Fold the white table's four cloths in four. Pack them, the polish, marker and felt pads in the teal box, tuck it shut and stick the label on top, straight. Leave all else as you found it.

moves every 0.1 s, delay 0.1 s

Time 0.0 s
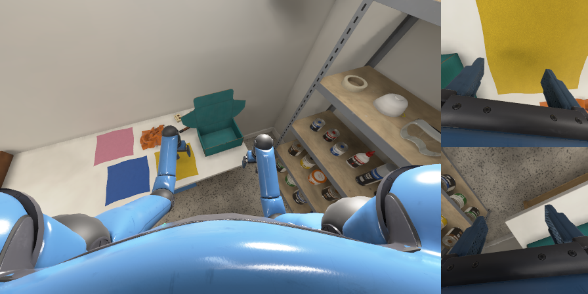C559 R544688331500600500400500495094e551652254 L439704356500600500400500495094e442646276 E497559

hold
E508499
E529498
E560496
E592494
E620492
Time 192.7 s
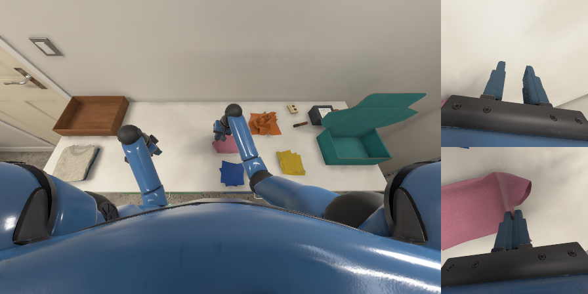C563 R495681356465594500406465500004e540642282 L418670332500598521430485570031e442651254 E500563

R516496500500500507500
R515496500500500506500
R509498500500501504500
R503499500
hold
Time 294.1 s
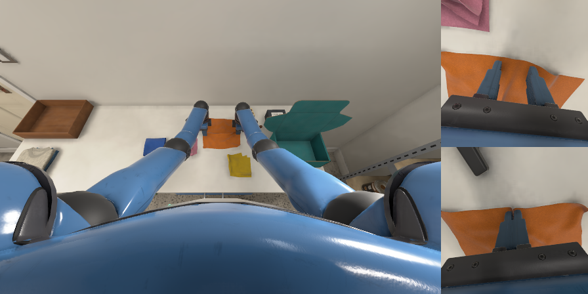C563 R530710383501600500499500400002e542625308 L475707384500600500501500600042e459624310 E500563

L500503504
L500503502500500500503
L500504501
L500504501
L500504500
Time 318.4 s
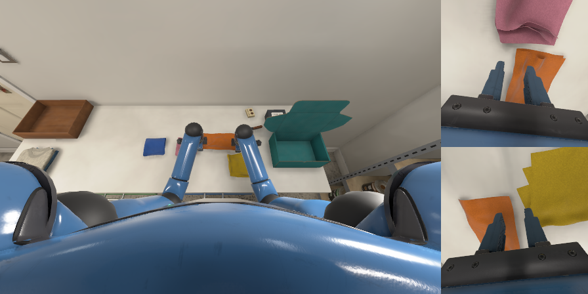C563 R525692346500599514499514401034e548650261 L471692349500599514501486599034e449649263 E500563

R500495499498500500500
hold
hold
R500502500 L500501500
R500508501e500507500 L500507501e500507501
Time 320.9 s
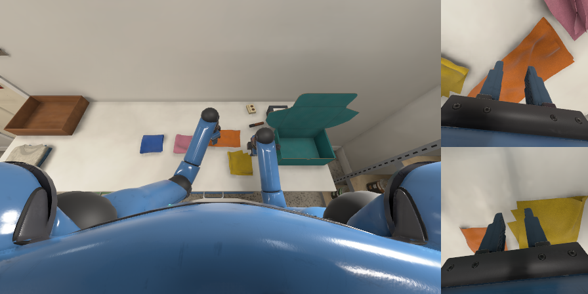C563 R545686336500598518499518402034e552651250 L489684355499600506444495583038e458644279 E500563

R513497492502499499500 L521499506499483499500
R512498492502500500500 L521500506499483499500
R512498492502500500500 L521501506499484499500
R512498492502500500500 L521502507500484500500
R511497492 L522503507500483500500
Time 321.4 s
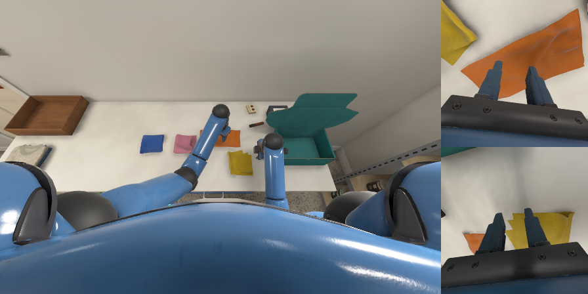C563 R552684332500598522500522402034e553651243 L501684358499600504421497561040e465640285 E500563

R511497492501500500500 L522504506499483500500
R511498492502500500500 L522505506499483500500
R510499492 L523507507500483500500
R509498493501500500500 L523508507500483500500
R508498493501500500500 L524509508499483500500
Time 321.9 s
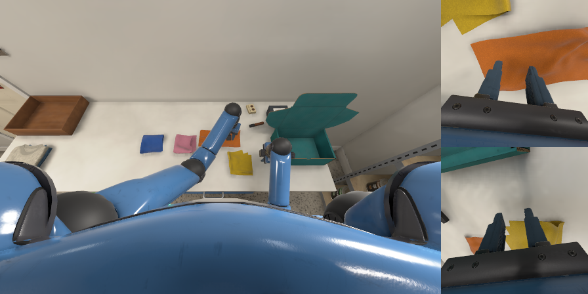C563 R558683327500597525499525403034e552651237 L514688362497600502405497532040e472634292 E500563

R508498493502500500500 L524509508499483500500
R507498493 L525510507500484500500
R506499493501500499500 L523510507500485500500
R503499496 L514506504500490500500
hold
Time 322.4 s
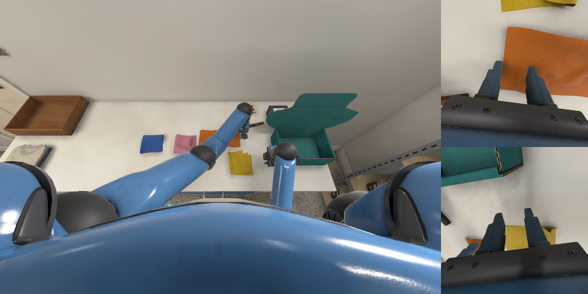C563 R562683324500596527500527404034e551650233 L526693366496600500400496502040e483623301 E500563

L500500500
hold
hold
L500505499
L501511499
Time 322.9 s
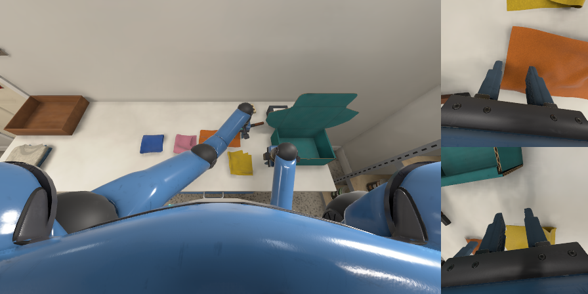C563 R562682324500596527500527404034e551650232 L527693366496600500400496501040e484621301 E500563

L501512499
L501509500
L500507500
L500506500
L500505499
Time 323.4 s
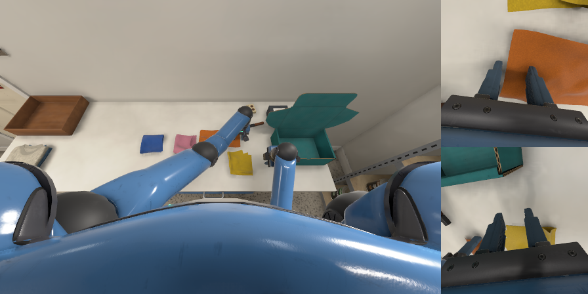C563 R562682324500596527500527404034e551650232 L527699366496600500400496501040e485619303 E500563

L500503500
L500503499
hold
hold
L499503499499500500497
L498503500499500500494
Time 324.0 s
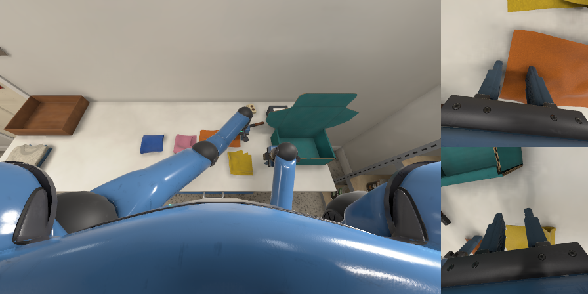C563 R562682324500596527500527404034e551650233 L527700366497600500400497501040e485619303 E500563

L497503500500500501500
L497503499500500501490
L497503499
L497503499500500500496
L496503499
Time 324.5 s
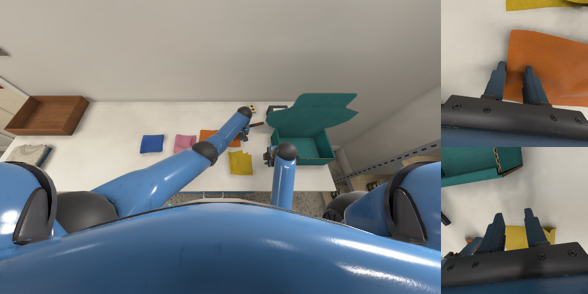C563 R562682324500596527500527404034e551650233 L527700366496600500400496501027e485619303 E500563

L496503499499500500497
L496503499
L497503499500500500497
L497503499
L497503499500500500495
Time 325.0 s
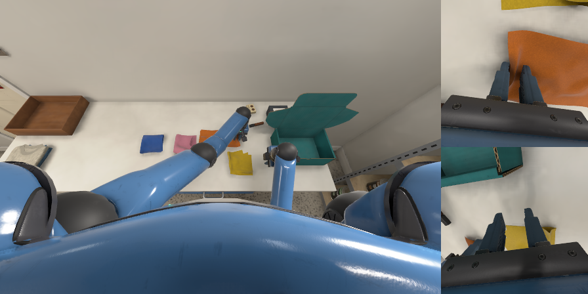C563 R562682324500596527500527404034e551650233 L525700366497600500400497501021e483621302 E500563

L496503499
L497503499499500500497
L497503499
L497503499500500501496
L496503499
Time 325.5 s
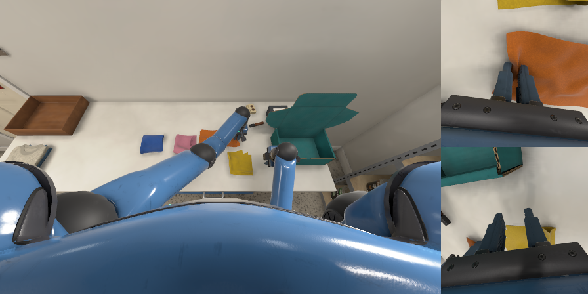C563 R562682324500596527500527404034e551650233 L524700366497600500400497501011e483621302 E500563

L497503499499500500497
L496503499
L497503499500500500497
L497503498
L497503498500500500504
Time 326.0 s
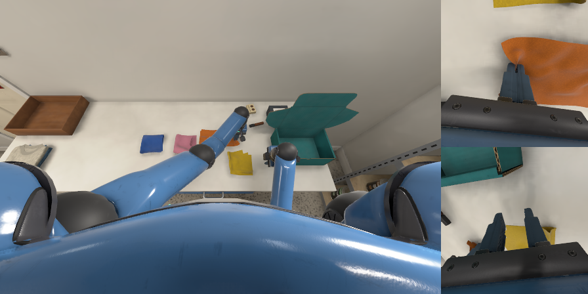C563 R562682324500596527500527404034e551650233 L523700366497600500400497501002e482622302 E500563

hold
hold
L498503499499500501495
hold
hold
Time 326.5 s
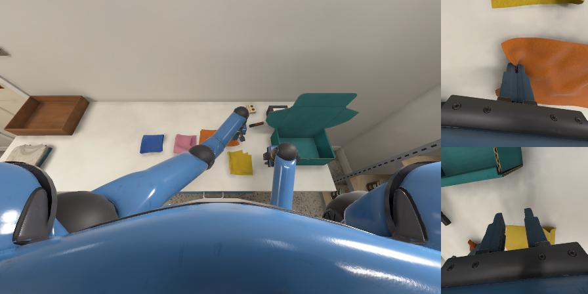C563 R562682324500596527500527404034e551650233 L523700366496600500400496501003e482623301 E500563

L499503499500500500500
hold
hold
hold
hold
L497496499500500498500
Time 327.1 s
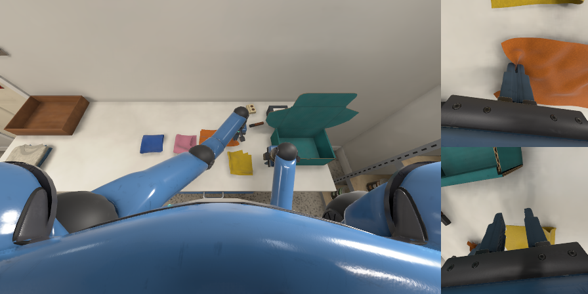C563 R562682324500596527500527404034e551650233 L523700366496600500400496501002e482623301 E500563

L495488499500500495500
L494484500499500494500
L493484500499500494500
L493486500500500494500
L493488500500500494500
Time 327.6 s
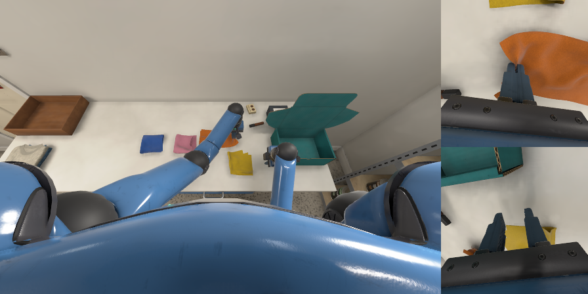C563 R562682324500596527500527404034e551650232 L520693366506600499400506501002e476628298 E500563

L493488500500500494500
L491489500500500494500
L490490500500500494500
L489491500500500494500
L489491500500500494500
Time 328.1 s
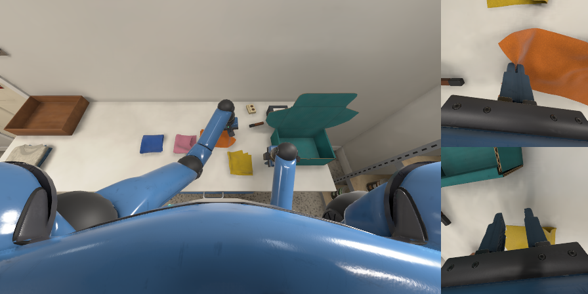C563 R562682324500596527500527404034e551650232 L515687366517599500401517501002e470633295 E500563

L489492500500500494500
L489492501500500493500
L488493500499500493500
L487494500499500492500
L486494501500500492500
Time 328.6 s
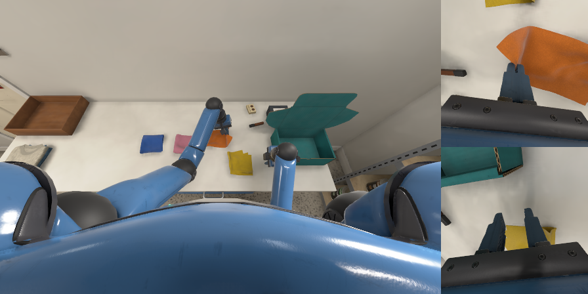C563 R562682324500596527500527404034e551650232 L509682366530595499405530501002e463636293 E500563

L485495500500499493500
L485495500500500493500
L485496500500500493500
L486496500500500493500
L491497500
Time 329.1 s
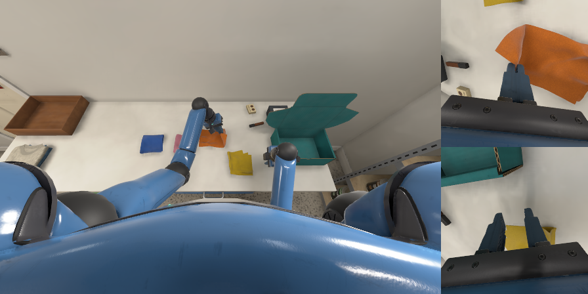C563 R562682324500596527500527404034e551650232 L500680366543590499410543501002e456639290 E500563

hold
L500500500500500500500
hold
hold
hold
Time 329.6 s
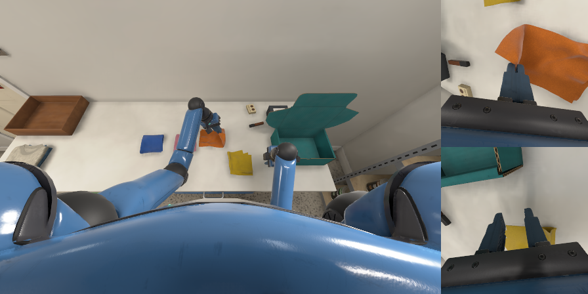C563 R562682324500596527500527404034e551650232 L499679366545589499411545501002e455639290 E500563

L494502500500500497500
L488504500500500494500
L486504499500500493500
L486504500500500494500
L487504500500500494500
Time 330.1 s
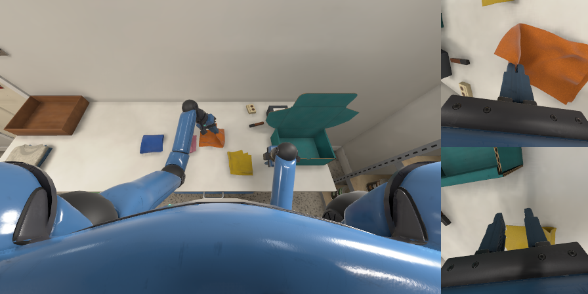C563 R562682324500596527500527404034e551650232 L494681366552585499415552501002e452640289 E500563

L488505500500500494500
L489506500500500494500
L488506500500500494500
L488506500500500494500
L489507499500500495500
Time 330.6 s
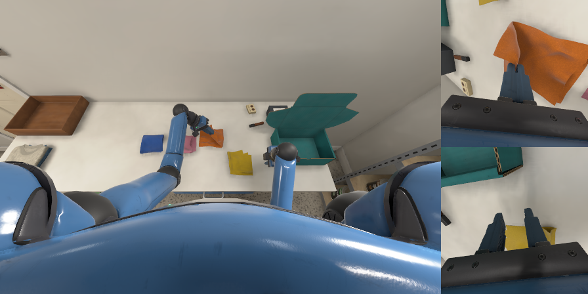C563 R562682324500596527500527404034e551650232 L487684367562578499422562501002e447641287 E500563

L490508500500499496500
L490508500500500496500
L490508500500500496500
L490508500500500496500
L490509500500500497500
